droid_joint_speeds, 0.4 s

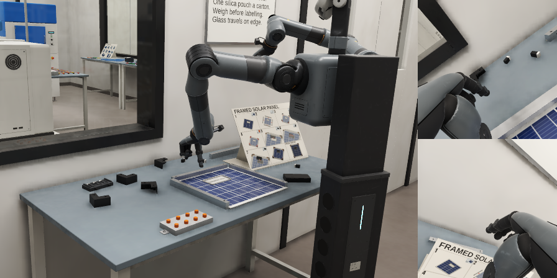R joints 99 42 -63 98 -109 94 -105, 502 60 426, 0 0 -100, 100 0 0, 96, tips 17 -13 122, 29 106 123, 6 107 125, -18 107 121. L joints 6 104 -63 122 -12 -29 126, 416 398 78, 6 -8 -100, -95 -30 -4, 68, tips 17 12 122, 29 -102 125, 6 -44 75, -13 -40 67. Torso joints 729. Base. Camera -1239 1071 620, 88 -40 -24, -40 -91 4

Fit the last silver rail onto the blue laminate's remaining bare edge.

[0.00, 0.00, 0.00, -0.01, 0.00, 0.00, 0.00, 0.00, 0.000, 0.000, 0.000, 0.000, 0.000, 0.000, 0.000, 0.000, 0.000, 0.000, 0.000, 0.000, 0.31, -0.23, 0.01, -0.40, 0.74, 0.33, -0.39, 0.55, 0.000, -0.038, 0.000, -0.003, 0.031, -0.001, 0.000, 0.000, 0.000, 0.000, 0.000, 0.000, 0.000, 0.000, 0.000, 0.000]
